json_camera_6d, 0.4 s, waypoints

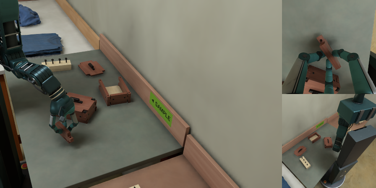R -310 139 1163, -7 82 56, -96 -22 20, 18, tips 0 -17 151, 16 9 152, -14 8 151. Base. Camera 860, 7 -82 -56
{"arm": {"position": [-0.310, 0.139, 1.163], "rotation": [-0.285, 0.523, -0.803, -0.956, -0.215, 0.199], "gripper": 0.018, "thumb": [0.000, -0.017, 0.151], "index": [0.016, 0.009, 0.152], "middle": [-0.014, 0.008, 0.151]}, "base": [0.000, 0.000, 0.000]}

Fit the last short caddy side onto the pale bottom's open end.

{"arm": {"position": [-0.305, 0.140, 1.163], "rotation": [-0.285, 0.523, -0.803, -0.956, -0.216, 0.198], "gripper": 0.004, "thumb": [0.000, -0.014, 0.150], "index": [0.010, 0.006, 0.149], "middle": [-0.010, 0.005, 0.149]}, "base": [-0.003, 0.000, 0.000]}
